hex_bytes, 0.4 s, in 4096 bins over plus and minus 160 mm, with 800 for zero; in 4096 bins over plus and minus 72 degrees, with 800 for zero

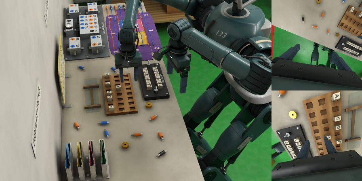R -47 998 1336, 0 100 0, -99 0 -13, 48. L 131 844 1117, 0 100 0, -31 0 95, 110. Base. Camera 1083, -1 62 78, 100 2 0

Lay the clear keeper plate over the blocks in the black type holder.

7F8CB07DA80080080090E800800800800800800000800800800
